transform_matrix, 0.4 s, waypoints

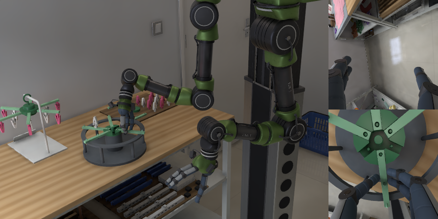R 426 -340 117, 1 -1 -100, -68 -73 0, 15, tips 0 -15 146, 12 16 147, -12 16 147. L 431 221 124, 71 0 -71, -71 0 -71, 126, tips 0 75 145, 12 -74 147, -12 -74 147. Base. Camera 967 1251 955, -38 -83 -41, -90 44 -5
right matrix: 0.729 -0.684 0.009 0.426 -0.684 -0.729 -0.006 -0.340 0.010 -0.001 -1.000 0.117; gripper: 0.015; thumb: 0.000 -0.015 0.146; index: 0.012 0.016 0.147; middle: -0.012 0.016 0.147
left matrix: 0.004 -0.707 0.707 0.431 -1.000 -0.001 0.005 0.221 -0.003 -0.707 -0.707 0.124; gripper: 0.126; thumb: 0.000 0.075 0.145; index: 0.012 -0.074 0.147; middle: -0.012 -0.074 0.147
base: 0.000 0.000 0.000

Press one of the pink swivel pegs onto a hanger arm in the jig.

right matrix: 0.692 -0.722 0.007 0.417 -0.722 -0.692 -0.006 -0.354 0.009 -0.001 -1.000 0.149; gripper: 0.018; thumb: 0.000 -0.018 0.146; index: 0.012 0.018 0.147; middle: -0.012 0.018 0.147
left matrix: 0.004 -0.707 0.708 0.431 -1.000 -0.001 0.005 0.221 -0.003 -0.708 -0.707 0.124
